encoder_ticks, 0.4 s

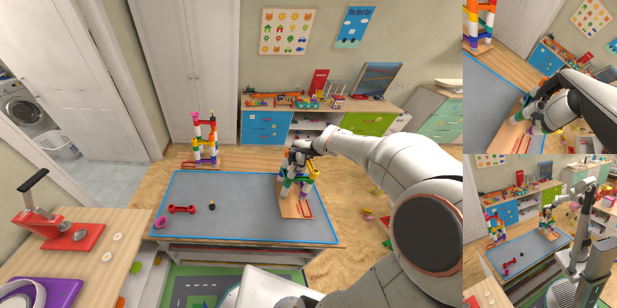R joints -1 4 116 14 30 -40, 619 64 1069, 0 -1 -100, 96 29 0, 30, tips 21 40 176, 34 91 178, 9 91 177, -14 61 80, -31 60 72. Torso joints 557. Base. Camera 20 183 1633, 70 24 -68, 32 -95 0
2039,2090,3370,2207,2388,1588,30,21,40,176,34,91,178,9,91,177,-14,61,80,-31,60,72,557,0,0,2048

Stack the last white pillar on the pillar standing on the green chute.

2038,2090,3370,2205,2389,1589,36,21,37,176,34,95,178,9,94,177,-14,61,80,-30,59,73,557,0,0,2048
